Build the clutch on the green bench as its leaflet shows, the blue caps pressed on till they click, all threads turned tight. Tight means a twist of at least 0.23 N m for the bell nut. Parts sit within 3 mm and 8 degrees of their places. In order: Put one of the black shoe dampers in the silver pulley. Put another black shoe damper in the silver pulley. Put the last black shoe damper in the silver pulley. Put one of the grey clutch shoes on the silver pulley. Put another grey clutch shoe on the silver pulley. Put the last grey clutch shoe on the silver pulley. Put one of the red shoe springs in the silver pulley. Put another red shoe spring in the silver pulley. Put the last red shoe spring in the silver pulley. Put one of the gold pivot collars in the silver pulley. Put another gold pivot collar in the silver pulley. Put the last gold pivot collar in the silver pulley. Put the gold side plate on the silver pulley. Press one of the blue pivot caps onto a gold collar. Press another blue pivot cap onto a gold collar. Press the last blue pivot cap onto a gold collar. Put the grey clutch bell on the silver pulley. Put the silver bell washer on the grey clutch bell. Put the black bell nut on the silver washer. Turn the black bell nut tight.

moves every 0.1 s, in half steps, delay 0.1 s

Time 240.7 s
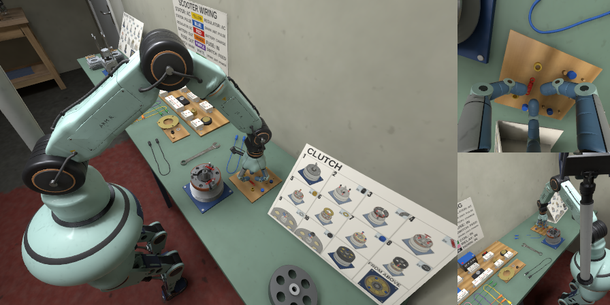C547 R524679380500600500588500547024t500480632i517510632m483510633e469551365

hold
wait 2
R500502500500498500500
R498506501500496500500
R498512501500492500500
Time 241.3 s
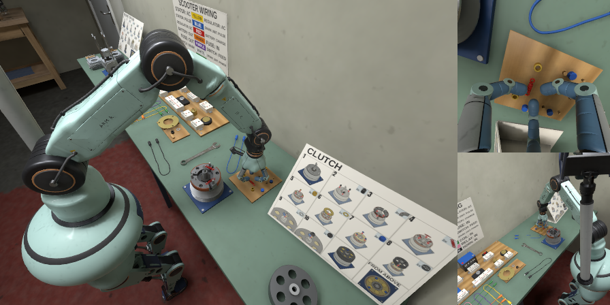C547 R524680380500600500587500549024t500480632i517510632m483510633e469552365

R498516499500490500500
R500518500500492500500
R500518500
R500516500
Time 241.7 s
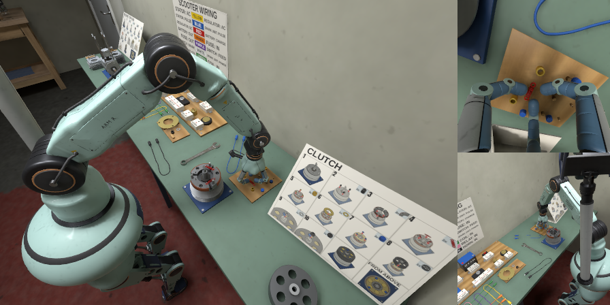C547 R524684380500600500585500553024t500480632i517510632m483510633e471554365

R500512500
R500506500
hold
hold
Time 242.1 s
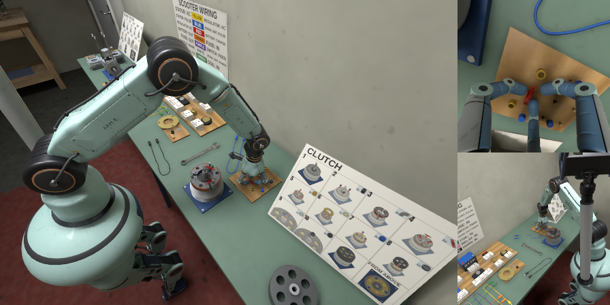C547 R524685380500600500585500553024t500480632i517510632m483510633e471555366

R500500500t500505500i496498500m504498500
hold
Ri496498500m504498500
Rt500504500i496497500m504497500
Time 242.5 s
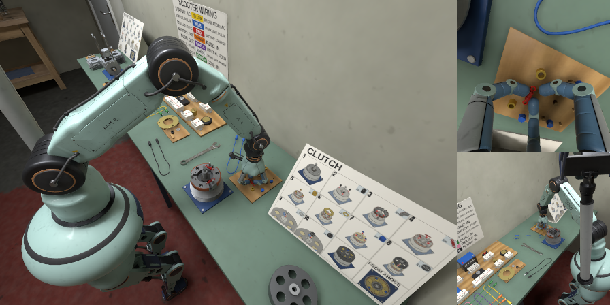C547 R524685380500600500585500553016t500485632i514508632m486508633e471555366

Ri496497500m504497500
Rt500504500i496497500m504497500
Rt500500499i499499499m501499499
Rt500502498i496498497m503498497
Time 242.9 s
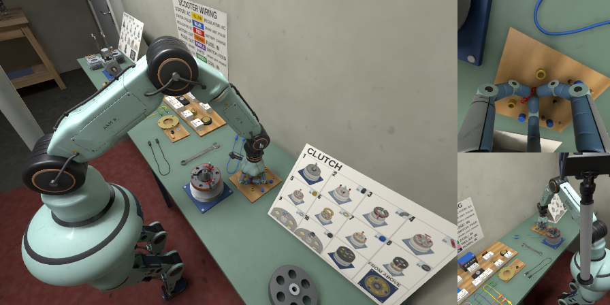C547 R524685380500600500585500553010t500486633i512507633m490506633e471555366

hold
Rt500504499i496497498m503498498
R500496500i497497498
R500488500t500502499i499498499m501498499
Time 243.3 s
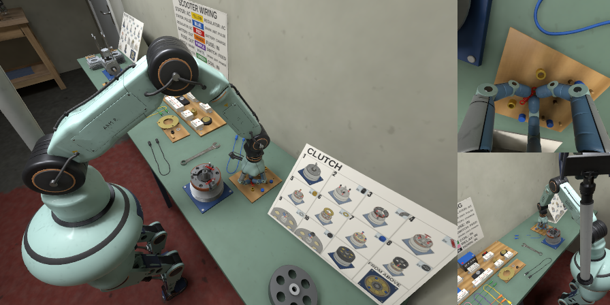C547 R524685380500600500585500553009t500487632i510507632m490506632e471555366

R500474500
R499458498
R498440499500502500500
R496422499500506500500
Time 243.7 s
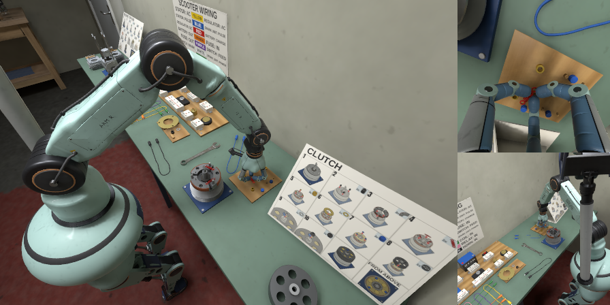C547 R524676380500600500585500553009t500486632i510507632m490506632e467549364

R487410498500508500500
R472408496500512500500t500503499i499497499m501497499
R454416493500514500500t500503498m502497498
R435428490501514502500i498497498
